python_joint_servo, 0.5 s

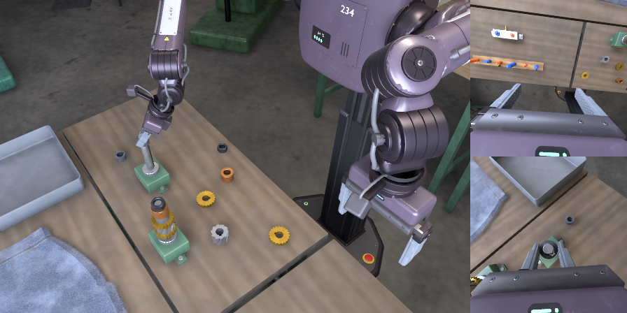R joints 95 44 -116 97 -68 -33 3, 567 -298 186, 42 -35 -84, -64 -77 0, 35. L joints -20 140 15 92 -73 46 116, 475 410 447, 0 0 -100, 0 -100 0, 110. Torso joints 859. Base. Camera 847 573 993, -40 -57 -72, -79 61 -4
right.servo_j([1.653, 0.766, -2.030, 1.696, -1.184, -0.571, 0.047])
right.gripper.move(0.035)
left.servo_j([-0.348, 2.452, 0.259, 1.610, -1.269, 0.800, 2.020])
left.gripper.move(0.110)
torso.move(0.859)
base.move(0.000, 0.000, 0.000)

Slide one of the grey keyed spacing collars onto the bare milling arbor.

right.servo_j([1.522, 0.696, -2.107, 1.571, -0.993, -0.616, -0.007])
right.gripper.move(0.022)
left.servo_j([-0.346, 2.452, 0.258, 1.610, -1.270, 0.802, 2.018])
